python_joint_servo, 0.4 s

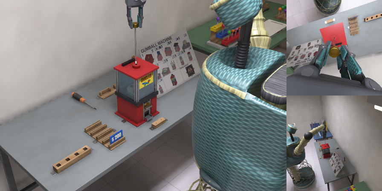R joints 153 27 48 103 -38 -80 -94, 636 -86 525, -1 0 -100, 59 80 0, 29. Torso joints 596. Base. Camera -442 1126 1191, 54 -64 -55, -76 -65 0
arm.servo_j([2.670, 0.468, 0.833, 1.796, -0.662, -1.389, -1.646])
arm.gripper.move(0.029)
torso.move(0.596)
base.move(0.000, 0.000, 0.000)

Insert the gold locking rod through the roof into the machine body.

arm.servo_j([2.667, 0.468, 0.829, 1.806, -0.665, -1.376, -1.642])
arm.gripper.move(0.000)
